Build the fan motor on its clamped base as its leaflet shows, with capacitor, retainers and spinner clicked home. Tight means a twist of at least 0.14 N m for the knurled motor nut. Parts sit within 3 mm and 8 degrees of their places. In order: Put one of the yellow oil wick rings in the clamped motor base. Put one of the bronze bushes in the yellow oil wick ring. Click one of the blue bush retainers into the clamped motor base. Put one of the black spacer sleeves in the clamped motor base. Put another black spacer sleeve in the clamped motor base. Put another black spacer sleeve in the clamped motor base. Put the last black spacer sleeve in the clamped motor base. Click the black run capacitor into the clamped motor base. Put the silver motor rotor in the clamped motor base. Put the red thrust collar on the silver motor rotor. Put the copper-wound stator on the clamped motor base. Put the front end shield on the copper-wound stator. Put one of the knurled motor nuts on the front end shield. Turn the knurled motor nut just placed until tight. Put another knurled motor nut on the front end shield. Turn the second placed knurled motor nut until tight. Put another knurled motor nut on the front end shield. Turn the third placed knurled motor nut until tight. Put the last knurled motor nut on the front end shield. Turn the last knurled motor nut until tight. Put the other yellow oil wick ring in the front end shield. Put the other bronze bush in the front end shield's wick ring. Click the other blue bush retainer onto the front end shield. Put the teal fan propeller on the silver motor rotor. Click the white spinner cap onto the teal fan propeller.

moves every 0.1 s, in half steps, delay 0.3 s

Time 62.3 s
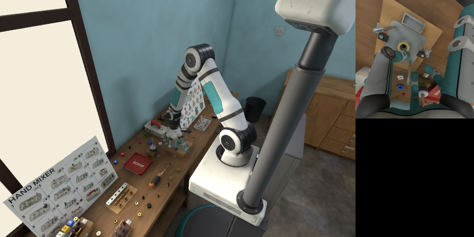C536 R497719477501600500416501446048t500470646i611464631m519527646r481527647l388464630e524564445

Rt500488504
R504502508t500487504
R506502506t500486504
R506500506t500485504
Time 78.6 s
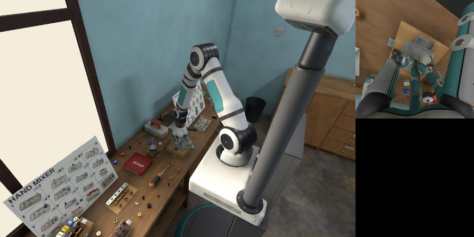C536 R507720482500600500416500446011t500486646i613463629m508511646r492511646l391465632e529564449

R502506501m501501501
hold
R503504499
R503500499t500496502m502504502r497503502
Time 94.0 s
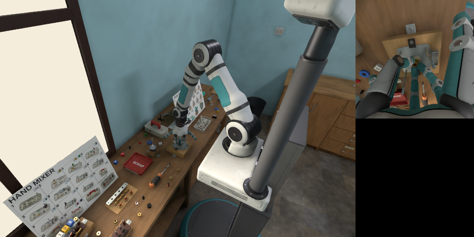C536 R507719483500600500495500400010t500488647i604467637m508511647r492511647l396466637e533562455

hold
R499500502
hold
R499498497
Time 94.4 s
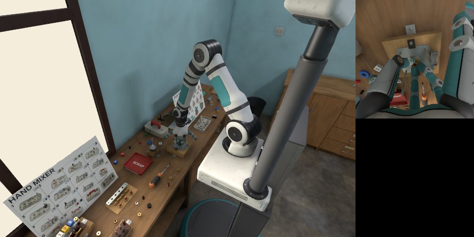C536 R508719483500600500495500400010t500488647i604467637m508511647r492511647l396466637e533562455

hold
R501498496
R503500499
R504500501
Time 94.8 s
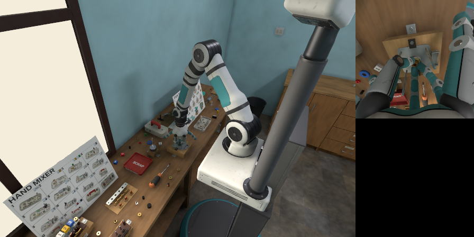C536 R507720483500600500495500400010t500488647i604467637m508511647r492511647l396466637e532562455

hold
hold
R503500499
hold
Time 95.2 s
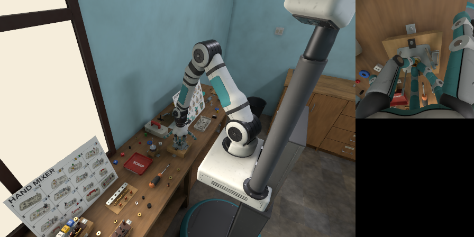C536 R507720483500600500495500400010t500488647i604467637m508511647r492511647l396466637e532562455

hold
Rt500502499m499497498l497499498
Rt500501500m500499500r501499500l499500499
Rt500499500m500501500r500501500l499500500
Rm500501500r499501500
Rt500499500m500501500l502500501
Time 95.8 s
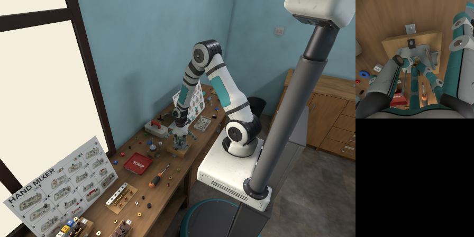C536 R507720483500600500495500400010t500488647i604467637m508511647r492511647l396466637e532562455

Rt500499500m501501500r499501500l501500501
Rt500497500m502503500r498503500
Rt500493500i503499498m505507500r495507500l495498496
Ri506498495m505507500r495507500l494498495
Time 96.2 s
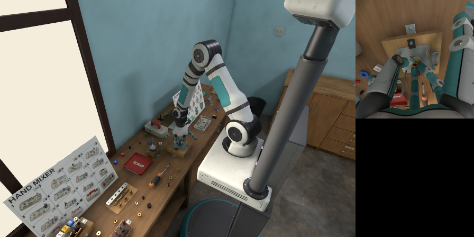C536 R507720483500600500495500400012t500486647i604467637m508511647r491512647l396467637e532562455

Ri507498494m503504500r497504500l492497493
Ri506498495r500501500
Rl493498494
R502496501i502499498m499499500r501499500l496499496
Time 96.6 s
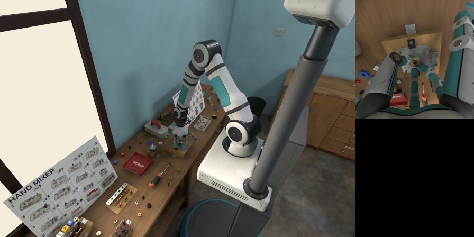C536 R507720483500600500495500400024t500480647i606466635m512516647r488516647l396466637e532563455

R502488501l496499496
R503478499l498499498
R503474499i503499497
R500476500
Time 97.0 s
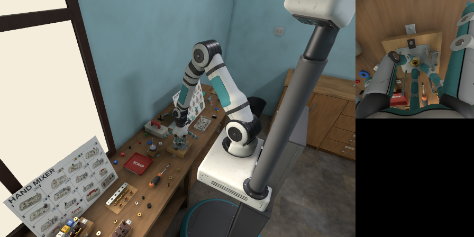C536 R507720483500600500495500400027t500479647i613464630m513517647r487518647l389464631e532562455

R502486501
R502494501i502499498
hold
hold
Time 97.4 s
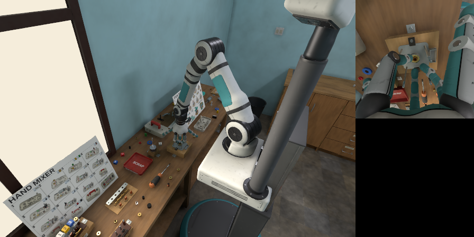C536 R507715483500600500495500400026t500479647i611464631m512517647r488517647l387463629e535559452

R503484499
R503466499
R503454499
R498448499500504500500t500499500m501501500r499501500
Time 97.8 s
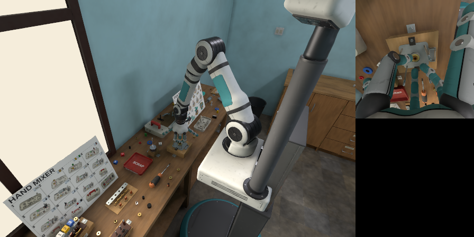C536 R507714483500600500495500400026t500479647i613463629m512517647r488517647l387463629e535559452

R490444503500522500500t500495500m503504500r497504500
R481446506500542500500t500492500m505507500r495506500
R470458509500558500500t500491499m506508500r494507500
R458472511500568500500m504506500
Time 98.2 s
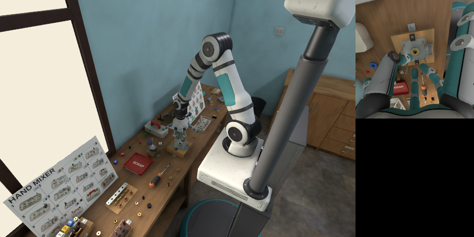C536 R507704483500600500491500400027t500478647i613463629m512517647r487517647l387463629e540553446

R449488512498570499500t500497500
R445498513498572499500r499502500
R442502514499572502500r500501500
R444502515501572503500
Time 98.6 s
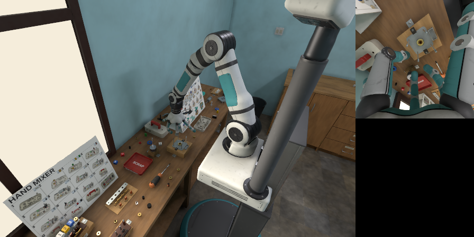C536 R499696485500600500448500415045t500469646i613463629m518525646r482524646l387463629e542550442

R447502513500572500500
R447502513500572500500
R447504513499572502500
R447504513499572502500
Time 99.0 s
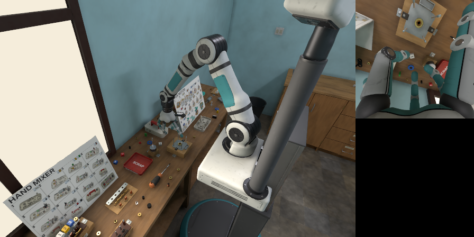C536 R486696488500600500410500456047t500468647i613463629m518526647r481525646l387463629e535555444

R447504513500572500500
R447504513500572500500
R447506513502572501500
R449508514502572501500
